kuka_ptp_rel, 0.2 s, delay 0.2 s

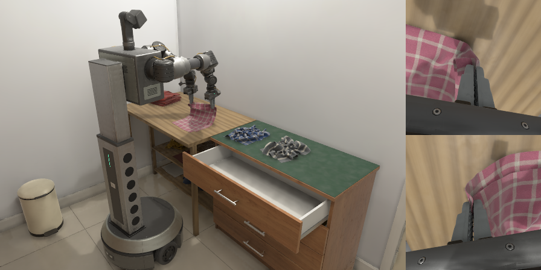R joints 91 0 -126 57 -56 14 63, 651 -96 900, 11 0 -99, -99 0 -11, 4. L joints 93 0 -128 62 -56 16 67, 629 98 903, 6 0 -100, 100 0 6, 2. Torso joints 806. Base. Camera -1018 -1521 1670, 67 61 -41, 67 -74 -2

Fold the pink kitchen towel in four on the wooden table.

R: PTP_REL {A1 -0.03, A2 0.00, A3 -0.06, A4 -0.12, A5 0.06, A6 0.09, A7 -0.07}
R: GRIP(2.5)
L: PTP_REL {A1 -0.10, A2 -0.15, A3 -0.05, A4 -0.27, A5 0.00, A6 0.09, A7 -0.06}
L: GRIP(3.0)
